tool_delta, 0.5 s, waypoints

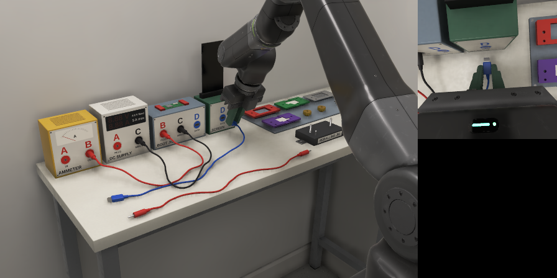R 66 482 1183, -24 90 35, 82 0 57, 16. Camera 535, 0 42 91, 100 0 0

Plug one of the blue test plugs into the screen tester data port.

R509499502500500500484
